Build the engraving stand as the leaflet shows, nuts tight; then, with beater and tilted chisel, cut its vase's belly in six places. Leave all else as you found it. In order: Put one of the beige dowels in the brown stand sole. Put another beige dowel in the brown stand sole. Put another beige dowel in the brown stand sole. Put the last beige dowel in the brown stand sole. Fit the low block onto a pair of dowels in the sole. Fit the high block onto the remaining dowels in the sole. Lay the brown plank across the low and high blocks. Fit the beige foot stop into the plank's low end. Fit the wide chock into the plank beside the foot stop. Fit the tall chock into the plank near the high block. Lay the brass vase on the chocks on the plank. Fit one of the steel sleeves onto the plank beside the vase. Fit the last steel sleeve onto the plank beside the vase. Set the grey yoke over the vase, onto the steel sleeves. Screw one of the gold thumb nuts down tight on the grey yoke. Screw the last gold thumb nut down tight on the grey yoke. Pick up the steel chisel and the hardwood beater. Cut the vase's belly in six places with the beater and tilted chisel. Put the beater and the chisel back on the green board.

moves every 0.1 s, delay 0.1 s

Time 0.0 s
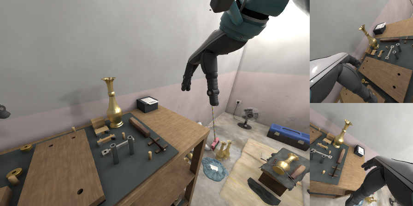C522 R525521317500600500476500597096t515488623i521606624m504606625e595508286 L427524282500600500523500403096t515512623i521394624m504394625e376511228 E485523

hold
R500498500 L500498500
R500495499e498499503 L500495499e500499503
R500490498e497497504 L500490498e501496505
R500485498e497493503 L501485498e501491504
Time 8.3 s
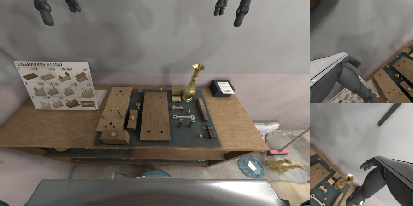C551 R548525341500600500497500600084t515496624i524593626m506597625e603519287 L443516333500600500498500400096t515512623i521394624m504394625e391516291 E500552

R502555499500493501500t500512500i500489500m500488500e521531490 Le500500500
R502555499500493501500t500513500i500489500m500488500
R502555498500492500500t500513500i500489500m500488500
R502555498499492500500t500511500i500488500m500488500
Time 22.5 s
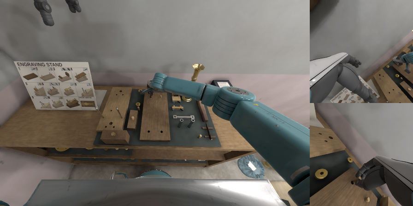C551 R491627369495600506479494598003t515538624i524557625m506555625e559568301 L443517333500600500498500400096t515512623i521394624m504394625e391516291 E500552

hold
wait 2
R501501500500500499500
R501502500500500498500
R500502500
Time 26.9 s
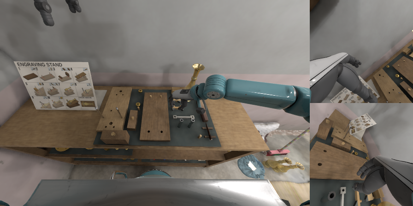C551 R530614328498600502416497554023t515528624i523566625m506566625e613552279 L443517333500600500498500400096t515512623i521394624m504394625e391516291 E500552

R538504463499479499500
R538507462499479499500
R538511462498479499500
R536514464498479499500
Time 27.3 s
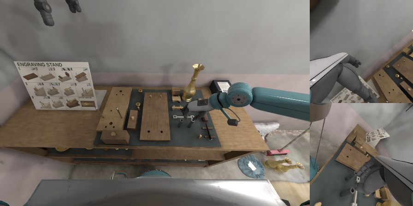C551 R546616311499600501403499526023t515528624i523566625m506566625e623549263 L443517333500600500498500400096t515512623i521394624m504394625e391516291 E500552

R532518468499481499500
R527521474499485499500
R517522484499491499500
R507520493499496499500
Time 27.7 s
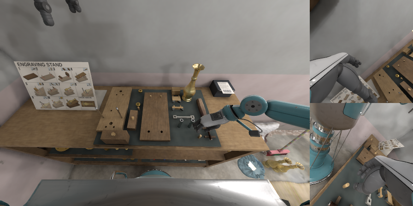C551 R557624300500600500400500505023t515528624i523566625m506566625e627550255 L443517333500600500498500400096t515512623i521394624m504394625e391516291 E500552

R502512498
R501504500
hold
hold
hold
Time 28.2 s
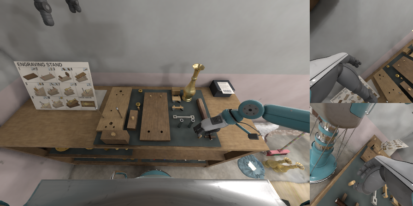C551 R557627300500600500400500504023t515528624i523566625m506566625e626551255 L443517333500600500498500400096t515512623i521394624m504394625e391516291 E500552

R500509500500499500500
R500517500
R500519500500500501500
R500516501
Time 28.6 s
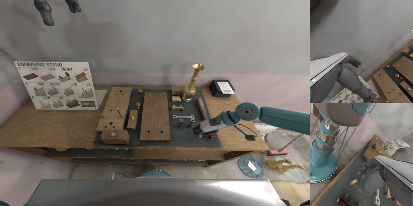C551 R557633300500600500400500503023t515528624i523566625m506566625e626553256 L443517333500600500498500400096t515512623i521394624m504394625e391516291 E500552

R500510500
R500504500
hold
hold
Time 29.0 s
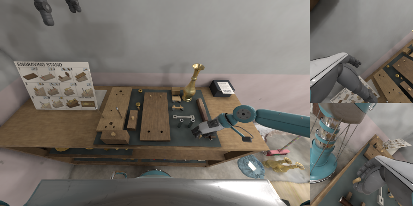C551 R557635300499600500400499503023t515528624i523566625m506566625e625554257 L443517333500600500498500400096t515512623i521394624m504394625e391516291 E500552

Rt500502500i500497500m500497500
Rt500504500i500495500m500495500
Rt500504500i500495500m500495500
Rt500504500i500494500m500495500
Rt500504500i500494500m500495500
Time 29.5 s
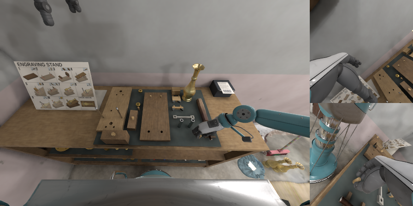C551 R557635300500600500400500503015t515531624i523561626m506561625e625554257 L443517333500600500498500400096t515512623i521394624m504394625e391516291 E500552

Ri500494500m500495500
Rt500504500i500494500m500495500
Rt500504500i500494500m500495500
Rt500501500i500498500m500499500
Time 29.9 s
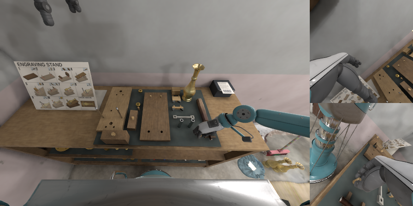C551 R557635300500600500400500503005t515534625i524554626m506555626e625554257 L443517333500600500498500400096t515512623i521394624m504394625e391516291 E500552

Rt500504498i499497498m500498498
Rt501507498i499497498m500498498
Ri500500499
Rt501509498i501502500m500494498
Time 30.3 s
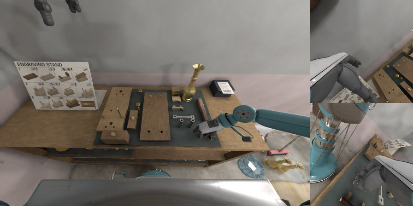C551 R557635300500600500400500503002t516536624i522548625m507557626e625554257 L443517333500600500498500400096t515512623i521394624m504394625e391516291 E500552

Rt499507498i500500499
hold
R500499500
R498491500
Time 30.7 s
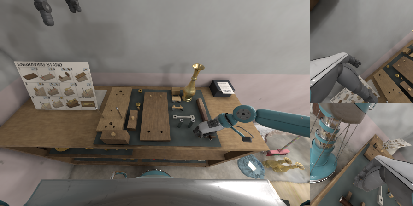C551 R557635300500600500400500503000t516535624i522546624m507556626e625554257 L443517333500600500498500400096t515512623i521394624m504394625e391516291 E500552

R493483500e501492502
R480481501
R466483503
R456488505500500501500
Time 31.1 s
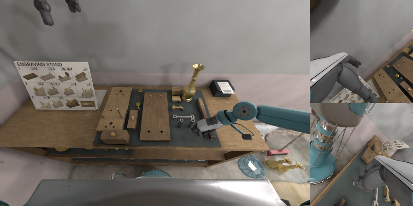C551 R551629300500600500400500503001t516535624i522546624m507556626e625552259 L443516333500600500498500400096t515512623i521394624m504394625e391516291 E500552

R451492505
R450494504
R450495504501500501500e474507534
R450495504e471506534
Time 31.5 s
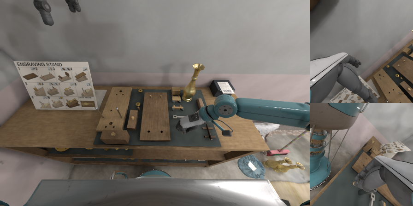C551 R531625303499600500400499503001t516535624i522546624m507556626e618555272 L443516333500600500498500400096t515512623i521394624m504394625e391516291 E500552

R451495504500500502500
R454496504
R460499503
R474506502
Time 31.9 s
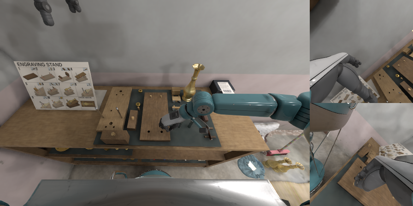C551 R509624305497600500400497503001t516535624i522546624m507556626e601560288 L443517333500600500498500400096t515512623i521394624m504394625e391516291 E500552

R488512501
R496510500
hold
hold
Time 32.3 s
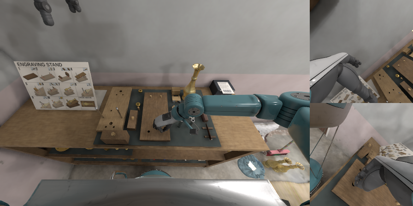C551 R505627305497600500400497503001t516535624i522546624m507556626e598563290 L443517333500600500498500400096t515512623i521394624m504394625e391516291 E500552

hold
hold
R500502500501500500500
R499503500502500499500
R499503500
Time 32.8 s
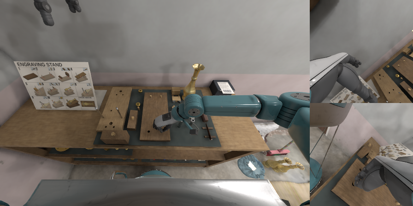C551 R505628306497600501400497503001t516535624i522546624m507556626e598563289 L443517333500600500498500400096t515512623i521394624m504394625e391516291 E500552

R500503500
R500504500
R500505500
R500507500
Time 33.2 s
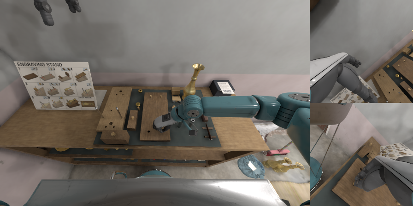C551 R505629306498600502400498503000t516535624i522546624m507556626e598563290 L443517333500600500498500400096t515512623i521394624m504394625e391516291 E500552

R500507500
R500508500
R500508500
Rt500507498i501503500m499495498
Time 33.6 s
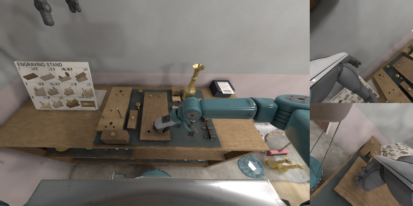C551 R505633306498600502400498503000t516535624i522546624m507555626e597565289 L443517333500600500498500400096t515512623i521394624m504394625e391516291 E500552

R500502501t500506499
hold
Rt499507498
Rt499508498
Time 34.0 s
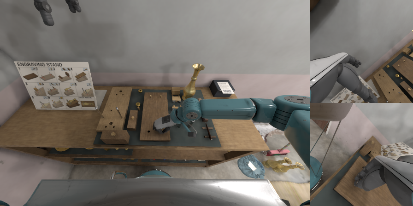C551 R505633306498600502400498503000t516535625i522546624m506555626e597565289 L443517333500600500498500400096t515512623i521394624m504394625e391516291 E500552

hold
Rt499506498m500496498
Rt500502499i500501500m500499499
Rt500499500m500501500
Rt500499500i500502501m500501500
Rt500498500i500504501m500502500
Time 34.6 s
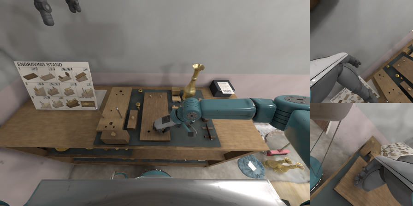C551 R505633306498600502400498503002t517534625i522545624m507556626e597565289 L443517333500600500498500400096t515512623i521394624m504394625e391516291 E500552

Rt500497500i501506502m500503500
Rt499494500i501510502m500506500
R500501500t499490500i502520501m500507500
Rt498490500i502521499
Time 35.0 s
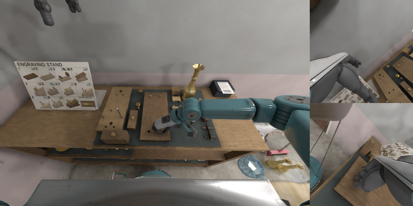C551 R505633306498600502400498503013t517530624i523554627m507562626e597565289 L443517333500600500498500400096t515512623i521394624m504394625e391516291 E500552

Ri501514499
Rt499498500i501506499
Rt499499500i500498500
Rt499500500i500497500
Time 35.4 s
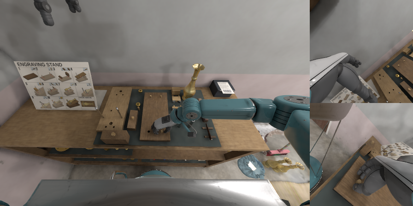C551 R505633306498600502400498503026t515525624i524567625m507565626e597566289 L443517333500600500498500400096t515512623i521394624m504394625e391516291 E500552

hold
hold
Rt499501500
hold
Rt499501500
Rt499501501
Rt499502501
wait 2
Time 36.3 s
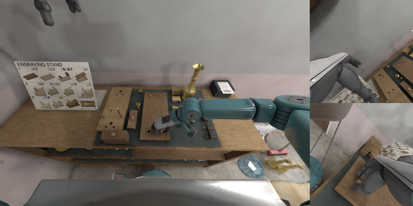C551 R505633306498600502400498503024t515526625i524565625m507565626e597565289 L443516333500600500498500400096t515512623i521394624m504394625e391516291 E500552

hold
hold
R497490504500502500500t499500499i500501500m500501499
R493479509500505500500
R483478519500511500500t500500499e488492511
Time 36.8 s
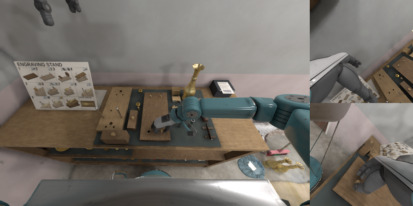C551 R504630307499600502400498505024t514526625i524565625m507565625e597565289 L443517333500600500498500400096t515512623i521394624m504394625e391516291 E500552

R475485530500516500500t501501500e477497515
R469491537500520500500t501502500
R467494539500521500500
R467495539500522500500
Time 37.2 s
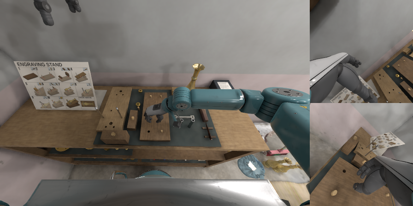C551 R492624322499600501406499533023t515528624i524566625m507566625e585564297 L443516333500600500498500400096t515512623i521394624m504394625e391516291 E500552

R467495539500522500500
R467495540500522500500
R467496539500522500500
R470501535500520500500
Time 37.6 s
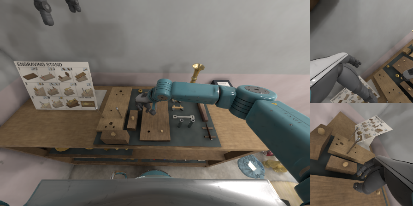C551 R480622337500600500418500558023t515528624i524566625m507566625e572566300 L443516333500600500498500400096t515512623i521394624m504394625e391516291 E500552

R475506529501516500500
R485512518501510500500e475503499
R494515508
R499511502501501500500
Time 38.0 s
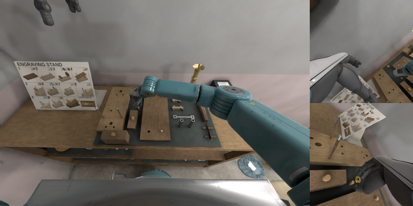C551 R472626347500600500431500573023t515528624i524566625m507566625e555568302 L443517333500600500498500400096t515512623i521394624m504394625e391516291 E500552

hold
R500501500
hold
hold
hold
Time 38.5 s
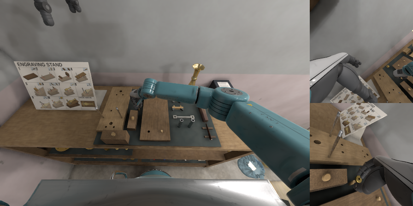C551 R472627347500600500432500573023t515528624i524566625m507566625e555568301 L443517333500600500498500400096t515512623i521394624m504394625e391516291 E500552

R500508501
R500517501
R500520500500500501500
R500516501500500501500
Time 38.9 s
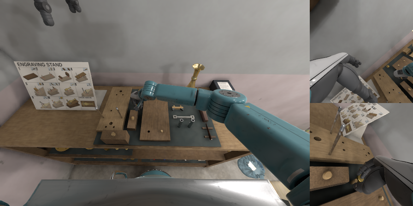C551 R472633347500600500432500573023t515528624i524566625m507566625e554571300 L443517333500600500498500400096t515512623i521394624m504394625e391516291 E500552

R500510501
hold
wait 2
Rt500504500i500496500m500496500
hold
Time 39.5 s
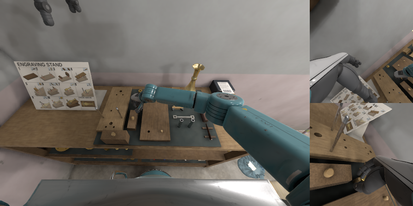C551 R472635348500600500432500573023t515528624i524566625m507566625e553572299 L443517333500600500498500400096t515512623i521394624m504394625e391516291 E500552

Rt500504500i500495500m500496500
Rt500504500i500495500m500496500
Rt500504500i500495500m500496500
Rt500504500i500495500m500496500
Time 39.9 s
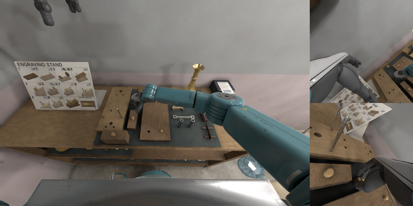C551 R472635348500600500432500573013t515533624i524560625m507561625e553572299 L443517333500600500498500400096t515512623i521394624m504394625e391516291 E500552

Rt500504500i500495500m500496500
Rt500504500i500495500m500496500
Rt500501500i500499500m499500500
Rt500505498i499498499m500499499
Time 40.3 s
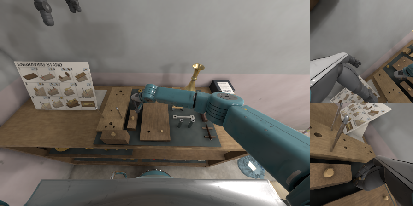C551 R472635348500600500432500573005t515536625i524555626m507557625e553572300 L443517333500600500498500400096t515512623i521394624m504394625e391516291 E500552

Rt500507497m500498498
Ri499497499
Ri499496499m500496499
hold
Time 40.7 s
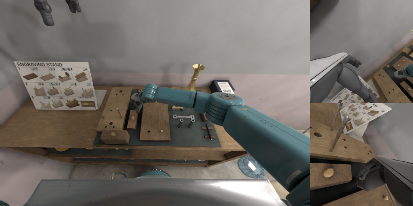C551 R472635348500600500432500573004t515537624i524555626m507557625e553572299 L443517333500600500498500400096t515512623i521394624m504394625e391516291 E500552

hold
R501489498
R502478494
R508473482
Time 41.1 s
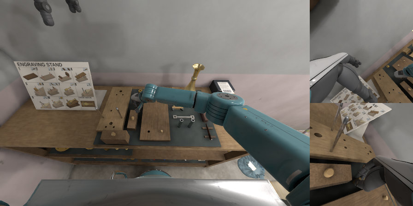C551 R472632347500600500432499573004t515536624i524554626m507556625e555571300 L443517333500600500498500400096t515512623i521394624m504394625e391516291 E500552

R514475468501500501500e530493502
R519482458502500501500e534498499
R521491453502500500500e533504494
R522497450501500500500e530509490
